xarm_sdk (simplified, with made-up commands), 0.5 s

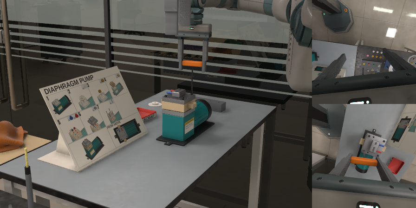R 462 -266 282, 0 0 -100, 99 -12 0, 79. L 377 460 532, 0 0 -100, 0 100 0, 128. Base. Camera 205 1347 640, 23 -93 -30, -97 -24 0
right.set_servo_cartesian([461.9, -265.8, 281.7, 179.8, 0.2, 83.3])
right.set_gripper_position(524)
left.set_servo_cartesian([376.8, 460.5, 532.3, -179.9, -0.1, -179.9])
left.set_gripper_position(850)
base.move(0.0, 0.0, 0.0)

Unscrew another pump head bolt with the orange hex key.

right.set_servo_cartesian([462.3, -265.7, 280.9, 180.1, 0.1, 156.3])
right.set_gripper_position(461)
left.set_servo_cartesian([377.2, 460.2, 532.6, -180.0, -0.1, -179.9])
base.move(-0.1, 0.1, 0.0)
